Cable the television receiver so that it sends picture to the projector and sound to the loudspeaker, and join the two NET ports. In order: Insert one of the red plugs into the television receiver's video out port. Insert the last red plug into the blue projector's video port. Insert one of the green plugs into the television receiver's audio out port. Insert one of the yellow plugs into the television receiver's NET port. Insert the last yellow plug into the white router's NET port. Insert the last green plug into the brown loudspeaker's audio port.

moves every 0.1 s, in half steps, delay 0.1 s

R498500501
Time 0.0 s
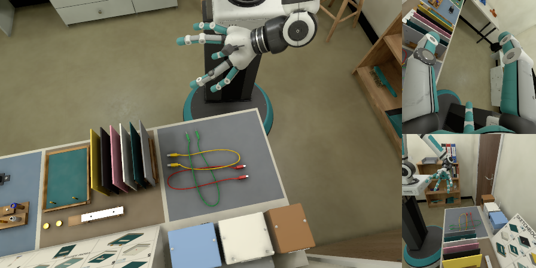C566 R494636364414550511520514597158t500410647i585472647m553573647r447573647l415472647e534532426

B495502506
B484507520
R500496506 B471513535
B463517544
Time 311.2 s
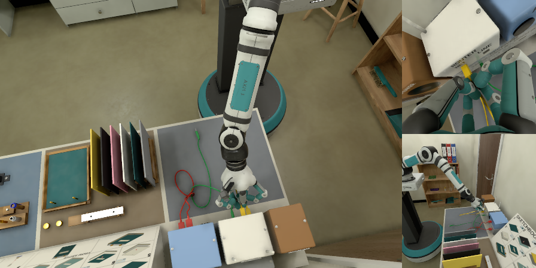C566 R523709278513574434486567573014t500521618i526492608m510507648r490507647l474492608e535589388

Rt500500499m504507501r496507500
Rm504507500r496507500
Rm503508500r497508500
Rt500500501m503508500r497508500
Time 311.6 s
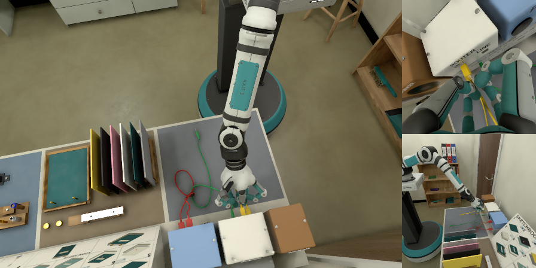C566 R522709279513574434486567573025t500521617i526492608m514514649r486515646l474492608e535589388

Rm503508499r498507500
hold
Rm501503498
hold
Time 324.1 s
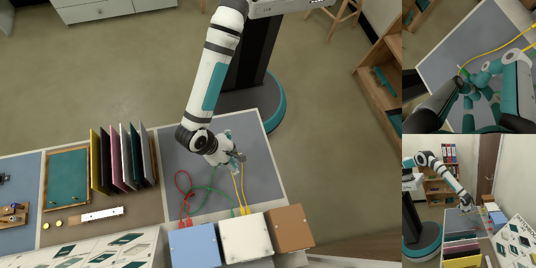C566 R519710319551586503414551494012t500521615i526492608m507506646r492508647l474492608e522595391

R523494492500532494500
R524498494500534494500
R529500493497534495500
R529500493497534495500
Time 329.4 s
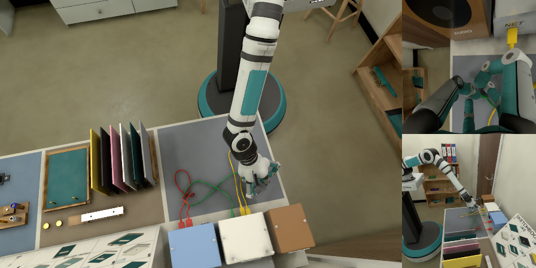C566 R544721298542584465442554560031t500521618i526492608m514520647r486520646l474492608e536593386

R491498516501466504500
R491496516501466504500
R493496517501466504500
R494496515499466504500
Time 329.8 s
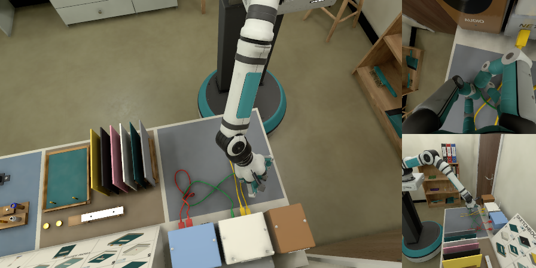C566 R542721302547586478425552541031t500521618i526492608m514520647r486520646l474492608e534596386

R492496514499466504500
R493496517501466504500
R493498517500466506500
R491498516498466506500
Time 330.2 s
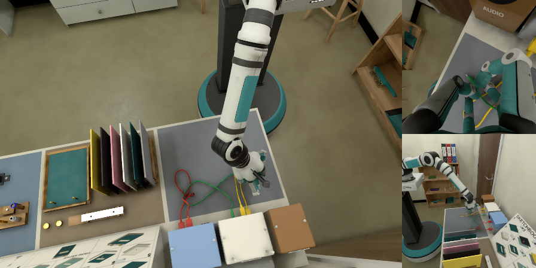C566 R540721305548587490415549519031t500521618i526492608m514520647r486520646l474492608e533599385

R490498514499468504500
R489502511501470504500
R490502508501476504500
R493502504499482502500
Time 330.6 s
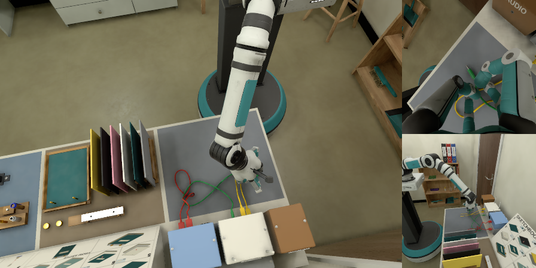C566 R538721308546589500411546499031t500521618i526492608m514520647r486520646l474492608e533602384

hold
hold
hold
R506512502
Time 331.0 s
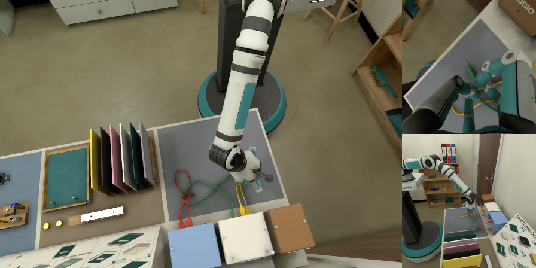C566 R537722308546589502411546496031t500521618i526492608m514520647r486520646l474492608e533603384

R510528503501502502500
R508530502
R503522503500502500500
R501510502
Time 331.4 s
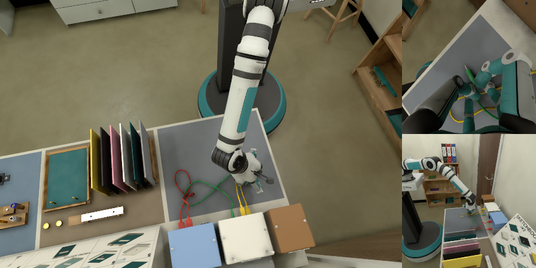C566 R539728308545589502411545497031t500521618i526492608m514520647r486520646l474492608e533607383

R499502502
R499498502
hold
Rm496494500r505494500
hold
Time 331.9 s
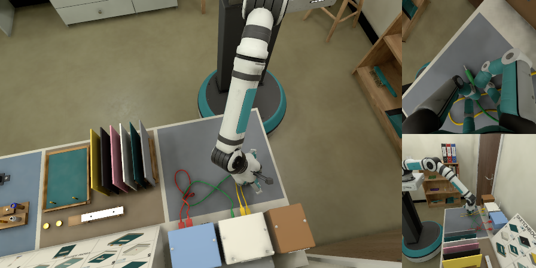C566 R538728308545589502411545497029t500521618i526492608m513519647r486519647l474492608e533608383

Rm496494500r505494500
Rm495492498r505493499
Rm494493499r505493499
Rm494494499r505494499
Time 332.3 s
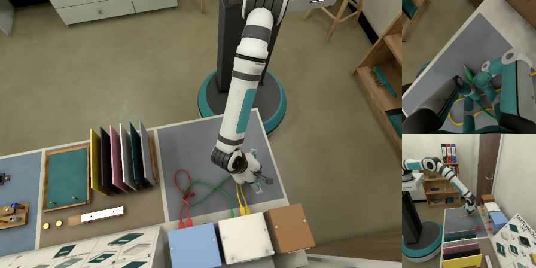C566 R538728308545589502411545497018t500521618i526492608m510511647r490511647l474492608e533608383

Rm492495498r508494498
Rt500500499m489494496r509494496
Rm489496496r509496496
Rr509498497
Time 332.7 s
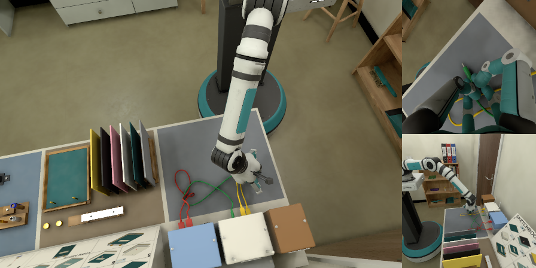C566 R538728308545589502411545497014t500522618i526492608m509507648r490507647l474492608e533608383

hold
hold
R499478502500510494500
R500460500497520487500
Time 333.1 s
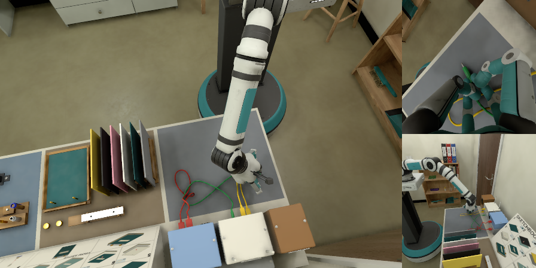C566 R539728308546589501411546498014t500521617i526492608m509507648r490507648l474492608e533608383

R501466498497528487500
R507484498498532491500
R511494497498532493500
R511496497496532493500
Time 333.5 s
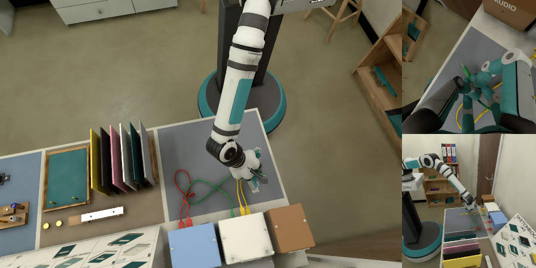C566 R540722307552584487418554519014t500521617i526492608m509507648r490507648l474492608e531600386

R509496496496534493500
R509496498497534495500
R509496498497534495500
R511496497497534495500
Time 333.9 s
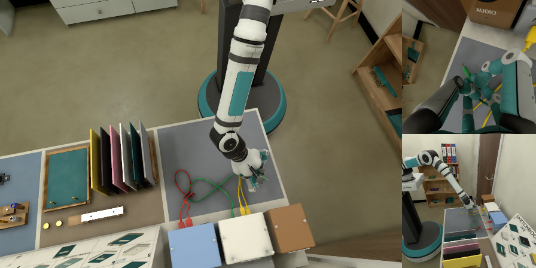C566 R542722306551582474426557536014t500521617i526492608m509507648r490507648l474492608e531595387

R511496497497532495500
R511498497495532495500
R511498497495534495500
R512498495497534495500
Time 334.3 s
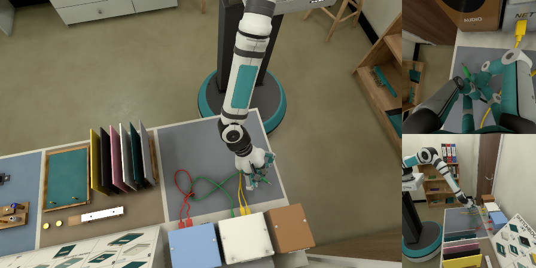C566 R544722304546579459440561551014t500521618i526492608m508507648r490507648l474492608e533591388

R511498491497534497500
R510500488497534497500
R511502489497532497500
R510502486496534499500
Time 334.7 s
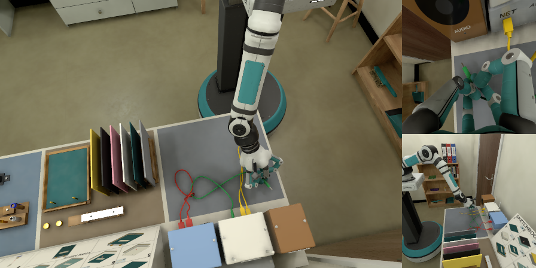C566 R546722301534577446459564565014t500521617i526492608m508507648r490507648l474492608e538588388

R511500484494534498500
R511502484496534499500
R510502478497530495500
R508502471498526491500
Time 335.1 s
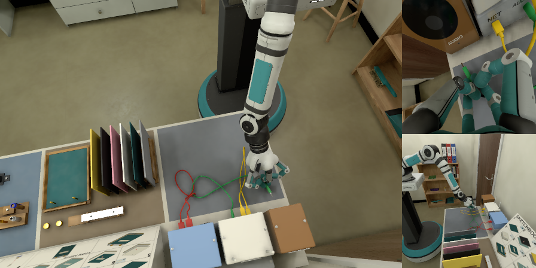C566 R548723297522575438475566571014t500521618i526492608m508507648r490507648l474492608e543587387

R505500466499522487500
R505498468499516487500
R503498482
hold
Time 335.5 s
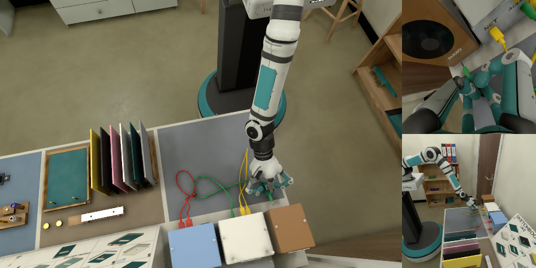C566 R549723290519573434491568573014t500521617i526492608m508507648r490507648l474492608e546591385

R500498500
hold
R500498500500502500500
R504496493498510499500
R506496485496514499500
